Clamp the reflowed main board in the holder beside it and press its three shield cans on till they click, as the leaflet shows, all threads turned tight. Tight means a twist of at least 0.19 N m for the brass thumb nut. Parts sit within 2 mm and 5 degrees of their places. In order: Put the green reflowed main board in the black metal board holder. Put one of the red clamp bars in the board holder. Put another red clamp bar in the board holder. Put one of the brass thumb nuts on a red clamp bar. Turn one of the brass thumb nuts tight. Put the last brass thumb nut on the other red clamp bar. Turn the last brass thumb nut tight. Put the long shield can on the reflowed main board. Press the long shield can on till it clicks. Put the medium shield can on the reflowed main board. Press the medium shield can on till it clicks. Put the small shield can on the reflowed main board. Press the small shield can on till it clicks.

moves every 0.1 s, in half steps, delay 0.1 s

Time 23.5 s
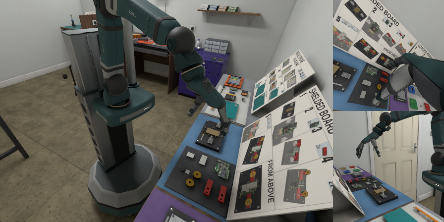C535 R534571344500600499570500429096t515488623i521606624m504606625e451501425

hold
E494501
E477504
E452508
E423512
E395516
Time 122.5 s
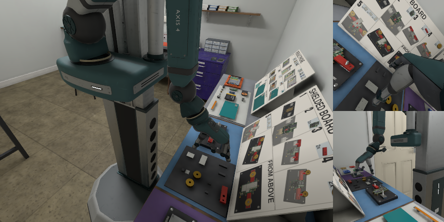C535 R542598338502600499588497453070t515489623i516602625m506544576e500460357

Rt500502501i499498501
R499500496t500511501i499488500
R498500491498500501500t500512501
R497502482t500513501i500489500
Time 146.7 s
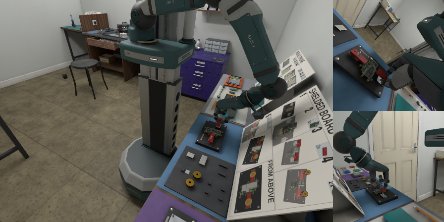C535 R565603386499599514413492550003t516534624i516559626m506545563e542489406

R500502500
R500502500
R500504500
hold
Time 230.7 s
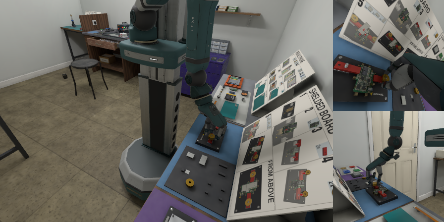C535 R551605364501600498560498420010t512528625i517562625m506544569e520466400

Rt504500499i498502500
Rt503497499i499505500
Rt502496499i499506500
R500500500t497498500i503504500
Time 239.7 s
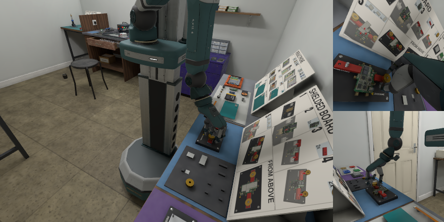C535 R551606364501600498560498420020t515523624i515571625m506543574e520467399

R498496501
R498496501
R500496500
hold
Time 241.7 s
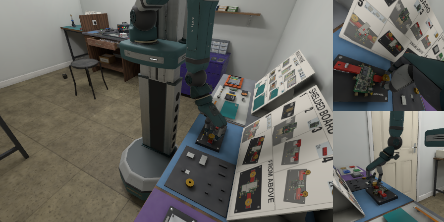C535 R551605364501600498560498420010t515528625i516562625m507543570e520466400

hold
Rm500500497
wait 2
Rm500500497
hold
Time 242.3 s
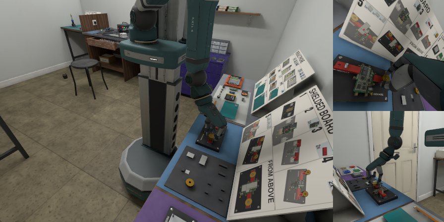C535 R551605364501600498560498420010t515528625i516562625m507544566e520466400

hold
Rt502521494i503481493m500501500
Rt503530488i505472487
R500500500502502499500t503531487i505471486m500501500
R499500498503506498500t503531487i505470486
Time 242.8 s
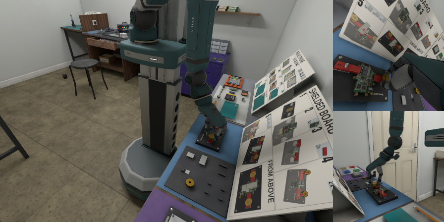C535 R551605364501600498560498420009t515529624i515562625m507544564e520466400

R499498498502506496500m500501499
R499498498502506496500
R499500498502506496500
R499500498502506496500
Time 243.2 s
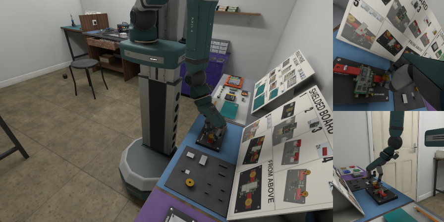C535 R551605364503600500556498417009t514529624i516561625m507545563e520466399

R499500498502506496500
R499500498503506498500
R499498498503506498500
R497498500502506496500
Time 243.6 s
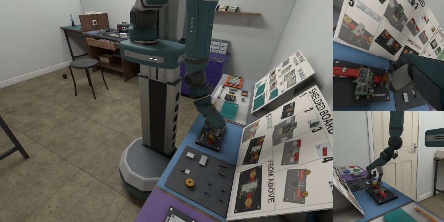C535 R551605364506600502552499414009t513529624i516561625m507545563e520466399

R497500500502506496500
R499500498502506496500
R499500498502506496500t506531488
R497500500502506496500
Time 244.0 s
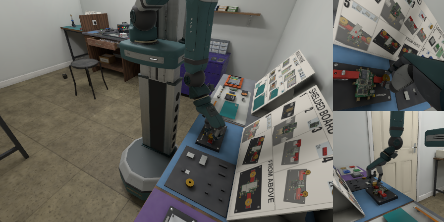C535 R551605364509600503548498412009t513529624i516561625m507545563e520467399

R497498500502506496500
R497498500502506496500
R497500500502508496500
R496500498502508496500t508531488
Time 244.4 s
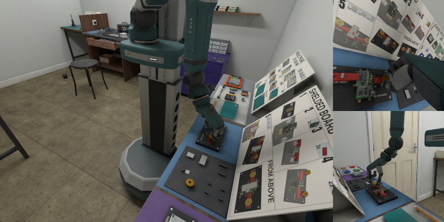C535 R551605364512599504544498410009t512529624i516561625m507545563e519467399

R496498498502506496500
R497498500502506496500
R497500500502506496500
R496500498502506496500
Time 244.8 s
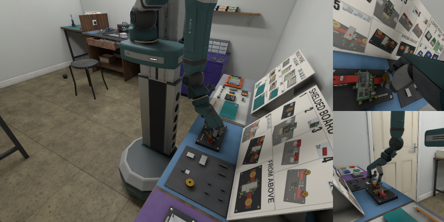C535 R551605364515599505540498408009t512529624i516561625m507545563e519467398

R496498498502506496500t510531488
hold
hold
R497500500502502499500
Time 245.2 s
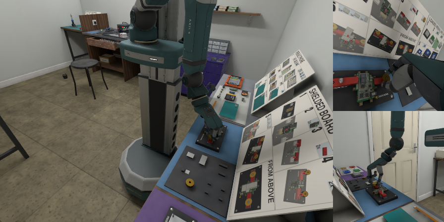C535 R551605364517598505538498407009t512529624i517561625m507545563e519467398

hold
R496498498500504497500
hold
Rt511531487
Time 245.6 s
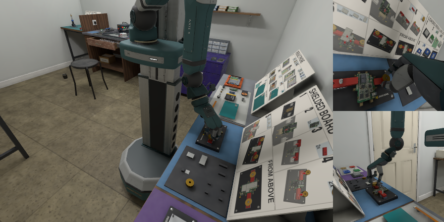C535 R551605364518598505536498407009t512529624i517561625m507545563e519467398

R497500500502502499500
R497500500500504497500
hold
Rt512531487
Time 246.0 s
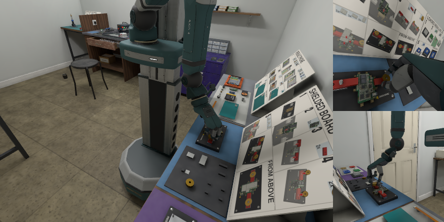C535 R551605364520598505535498406009t512530624i517562625m507545563e519468398

R498500497502504499500
hold
R496498498500504497500
hold
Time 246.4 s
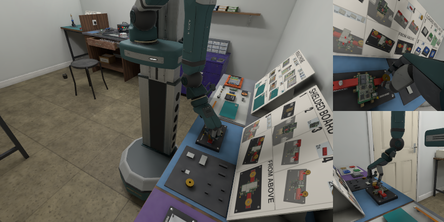C535 R550605364521598506533498406009t512529624i517562625m507545563e519468398

hold
R498500497502502499500t513531487i505471486
R498500497500504497500
R496498498500504497500
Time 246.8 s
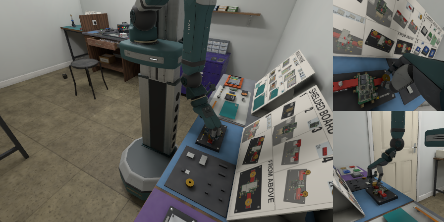C535 R551605364522597506532498405009t514529624i515562625m507545563e519468398

hold
R500500500500500500500
hold
hold
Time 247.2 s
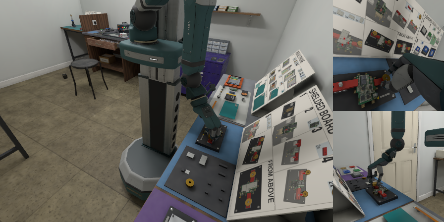C535 R551605364522597506532498405009t514529624i515562625m507545563e519468398

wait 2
R499500498502502499500
R497500500500504497500
R497500500502506496500
R493500500502506496500t498524490
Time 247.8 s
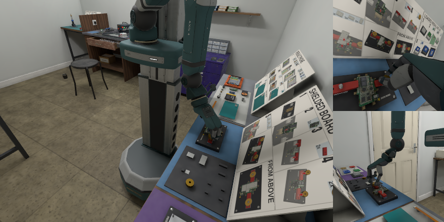C535 R552605363524597505530498405000t528547618i516556624m507545563e519468398

R489500506503506498500t491511495i505475488
R491500512503504498500t492504500
R491500512502504496500t493504499
Rt493505498i505475488
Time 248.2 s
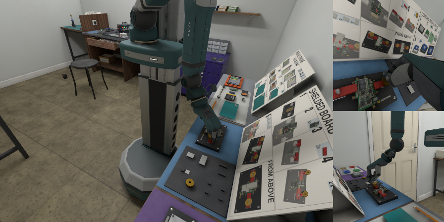C535 R552605363527596505526497404000t526554616i516555624m507545563e519469397

R490500510502502499500t493506497i505474487
hold
Rt493507497i505473486
R498498501500500500500
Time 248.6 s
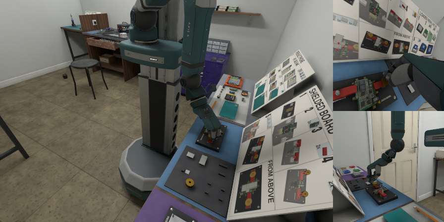C535 R551605363528596505525497403000t526555616i516555624m507545563e519469397

hold
Rt493508496
hold
Ri505474487
Rt493503498i504480491m500500498
Rt490484507i499506503m500499502
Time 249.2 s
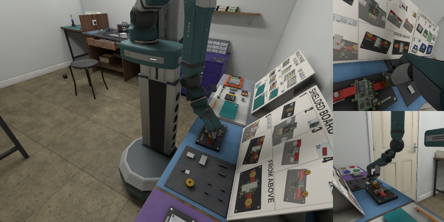C535 R552605362528596504525497403000t526553617i517553624m507545562e519469397

Rt490487506i498506502m499498512
Rt490488505i498506502
Ri499502500
Rt492490504
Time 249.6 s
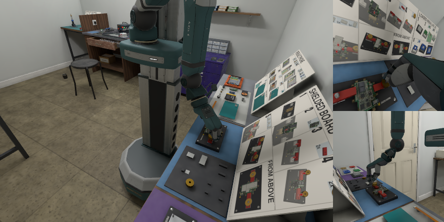C535 R552604362529596504525497403000t523550619i515559627m506543574e519468397

Ri500499499
R493504508t492487504i500495499
R493500508t494498501i503483495m500500498
R493494508t495508496i505473488m500500497
R495490506t496515492i506470484m500500497
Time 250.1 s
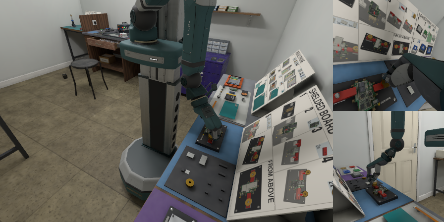C535 R552603362529596504525497403000t523548620i516554626m506543572e519467398

R495488504t496516492i506470484m500500497
R498486504t495514493i505474486m500500497
R500486500t491493505i500499501m500500503
R500492500i500503501
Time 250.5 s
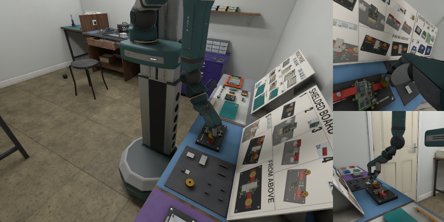C535 R551600363528596504525497403000t524547621i517552625m506543570e518465399

Rt492495503m500500504
Rt495504498i502489496m500500501
Rt500518492i504477491m500500497
Rt501521490i504475489
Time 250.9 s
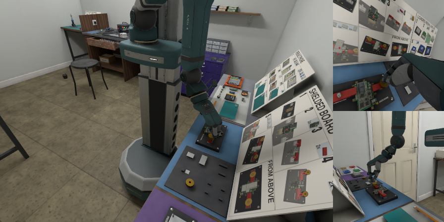C535 R551600363528596505525497403000t517542624i517553625m506543574e518465399

R500500500498496504500t500509495i502488495m500500499
R501500502498490507500t499489499i499510500m500500502
R501498502496486511500t499477500i499522500m500500503
R501498502495482514500t499478501i499523501
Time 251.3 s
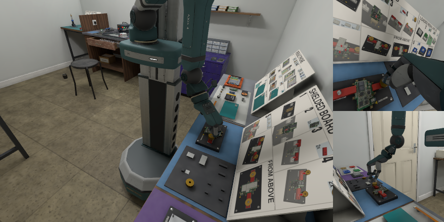C535 R551600363524597505530497405000t516538623i516554625m506543572e518464400

R501500502497480515500
R501500502494480515500
R501500502494480515500t500499500i499502500
R502500503493480513500
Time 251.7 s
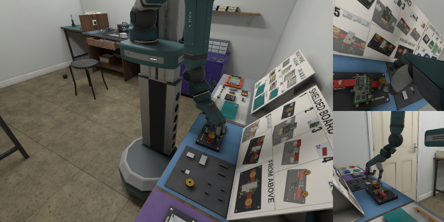C535 R551600363513599503544497410025t515519624i516574626m506543574e518463401

R502500503493480513500
R501500502493480513500
R501500502493480513500
R502500503491480512500
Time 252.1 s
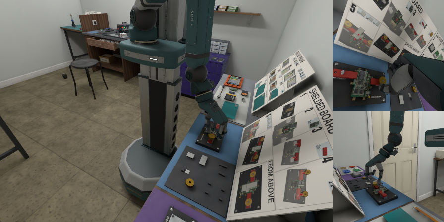C535 R551600363503600499557498418025t515519624i515575626m506543574e518463401

R502500503491480512500
R501500504491480512500
R501500504492484509500
R500500503495488506500
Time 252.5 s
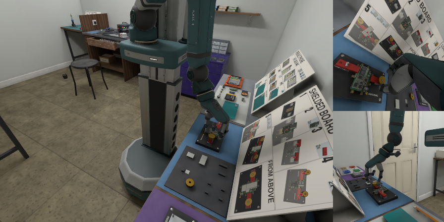C535 R551600364495600492569498428025t515520624i515575626m506543574e519463402

R500500503496492505500
R501500502497494502500
R500500500498496501500
hold
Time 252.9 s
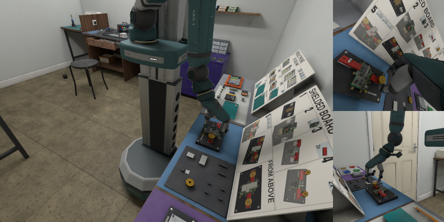C535 R551601364492599490573498432025t515520624i515575626m506543574e519463402

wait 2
R500502500
R500506500
R500510500
R500512500
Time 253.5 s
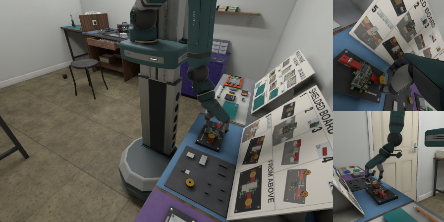C535 R551601364492599490573499432025t515520624i515575626m506543574e520464402

R500512500
R500512500
R500510500
R500508500
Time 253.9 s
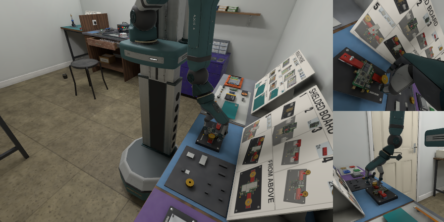C535 R551604364492599490573499432025t515520624i515575626m506543574e521466401

R500506500
R500504500
hold
hold
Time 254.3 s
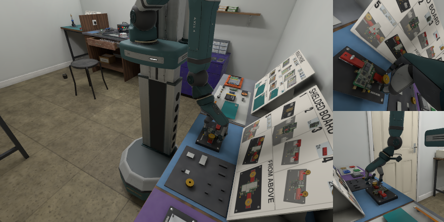C535 R551605364492599490573498432025t515520624i515575626m506543574e521467400

R498500501
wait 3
Rt500505501i500494500
hold
Ri500494500
Rt500505500i500494500
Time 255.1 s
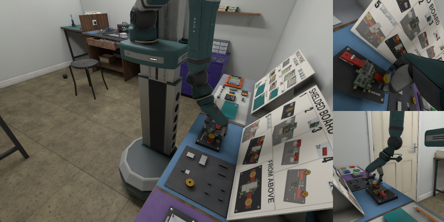C535 R551605364492599490573498432020t515523625i515571626m506543574e521467400

Rt500506500i500494500
Rt499501500i500493500
Rt500500499i501493499
Rt500500499i501493500
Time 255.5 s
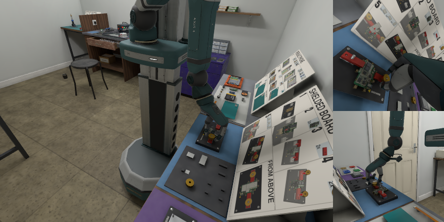C535 R551605364492599490573498432013t515525625i515563626m506543574e521467400

Rt501510498i501493498
Rt502523494i503482493m500500498
Rt503534488i505472486m500500497
Rt504536486i506468484
Rt503535486m500500497
Rm500500497
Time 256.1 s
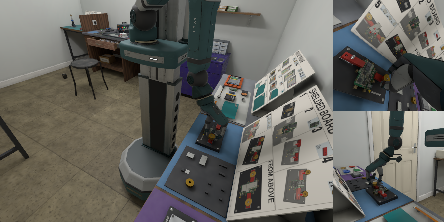C535 R551605364492599490573499432009t516528625i516560625m506544571e521467400

Rm500500497
Rm500500497
hold
R499500498502502499500m500500497
R498500497502504499500
